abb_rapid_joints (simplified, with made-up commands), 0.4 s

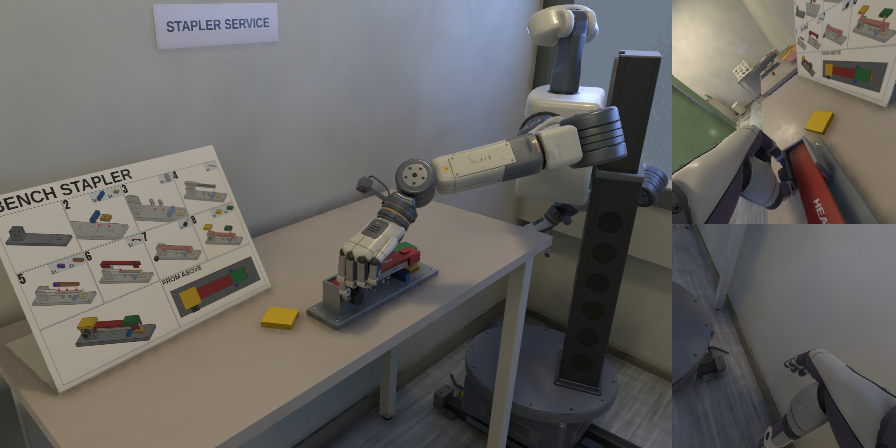R joints -56 -1 39 110 75 -50 -79, 101 -380 462, 0 0 -100, 97 26 0, 96, tips 15 -12 123, 21 106 124, 4 106 125, -13 107 122, -28 104 102. L joints 52 118 -70 92 63 -46 68, 297 808 854, 8 16 -98, -33 -93 -18, 11, tips 15 -28 124, 15 -62 126, 7 -45 62, -10 -43 56, -22 -41 51. Torso joints 509. Base. Camera -40 1607 1339, 39 -84 -38, -91 -42 0
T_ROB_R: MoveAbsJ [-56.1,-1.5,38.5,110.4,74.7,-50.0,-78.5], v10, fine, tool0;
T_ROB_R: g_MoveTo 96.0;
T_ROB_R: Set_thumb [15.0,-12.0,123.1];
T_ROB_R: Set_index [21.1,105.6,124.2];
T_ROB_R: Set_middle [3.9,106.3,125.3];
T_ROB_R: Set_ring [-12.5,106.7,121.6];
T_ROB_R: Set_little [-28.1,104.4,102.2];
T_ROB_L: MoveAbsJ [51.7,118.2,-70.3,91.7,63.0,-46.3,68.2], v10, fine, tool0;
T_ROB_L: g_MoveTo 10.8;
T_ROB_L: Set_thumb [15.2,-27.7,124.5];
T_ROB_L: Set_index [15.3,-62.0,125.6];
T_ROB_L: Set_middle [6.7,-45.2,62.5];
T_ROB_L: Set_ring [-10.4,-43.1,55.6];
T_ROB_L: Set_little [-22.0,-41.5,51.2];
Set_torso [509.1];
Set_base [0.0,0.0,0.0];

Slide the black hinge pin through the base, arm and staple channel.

T_ROB_L: MoveAbsJ [51.6,117.9,-69.9,91.7,62.9,-46.7,68.4], v10, fine, tool0;
T_ROB_L: g_MoveTo 0.0;
T_ROB_L: Set_thumb [18.2,-42.7,120.5];
T_ROB_L: Set_index [17.2,-49.7,121.2];
T_ROB_L: Set_middle [6.6,-44.4,63.0];
T_ROB_L: Set_ring [-10.2,-42.6,55.6];
T_ROB_L: Set_little [-21.4,-41.0,51.2];
